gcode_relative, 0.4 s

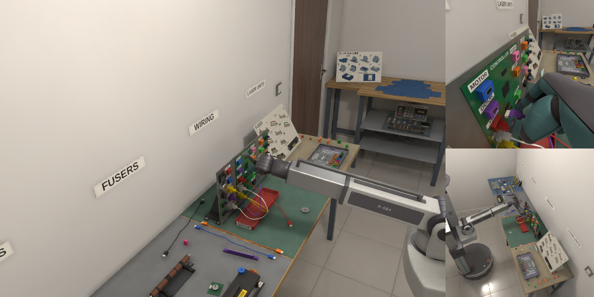R 832 -163 1073, 63 -14 -77, -20 -98 1, 0, tips 17 36 122, 16 62 122, 7 33 71, -8 29 65, -17 31 57. Base. Camera 411 1176 1964, 34 -81 -47, -94 -35 -6

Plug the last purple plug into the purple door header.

G91 G1 X12.6 Y-2.9 Z-0.7
M100 (index) 0.8 -1.4 -0.9
